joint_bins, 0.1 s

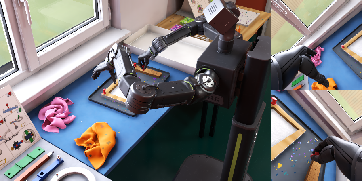R joints 80 46 -93 111 43 -69 74, 548 -149 71, 2 0 -100, 100 1 2, 3, tips 13 30 105, 17 47 105, 4 46 106, -11 39 102, -23 41 92. L joints 124 65 -111 116 77 -69 54, 518 264 256, 0 0 -100, -100 0 0, 81, tips 13 10 103, 18 -89 104, 3 -90 105, -11 -90 102, -24 -88 86. Torso joints 634. Base. Camera -282 1323 1193, 41 -68 -61, -86 -51 -1

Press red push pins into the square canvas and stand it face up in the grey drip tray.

132 120 122 135 125 120 142 0 128 128 128 128 128 128 128 128 128 128 128 128 128 128 128 128 128 128 128 128 128 128 255 128 128 128 128 128 128 128 128 128 128 128 128 128 128 128 128 128 128 128
